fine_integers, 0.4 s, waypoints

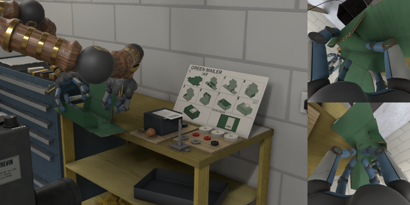R 738 -137 96, 4 53 -85, -7 84 53, 29, tips 0 -24 179, 25 0 179, 0 24 179, -24 0 179. L 739 137 49, 4 -74 -68, -3 68 -74, 74, tips 0 43 179, 89 7 179, 0 -50 179, -71 3 179. Base. Camera -244 -1490 573, 64 72 -27, 74 -67 0
73782,-13726,9638,-958,29639,8552,2907,0,-2422,17871,2489,-31,17863,-11,2445,17902,-2442,8,17858,73935,13678,4858,-622,28550,-12550,7398,0,4333,17857,8876,714,17939,-41,-5025,17863,-7141,341,17900,0,0,0

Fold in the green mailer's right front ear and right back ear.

73822,-13797,9606,-955,29649,8551,5582,0,-4375,17825,4300,-32,18200,-11,3546,17788,-4250,8,18195,73924,13678,4423,-638,28541,-12682,8901,0,5878,18226,7849,770,18017,-40,-5017,17869,-6613,97,17865,-21,4,-2
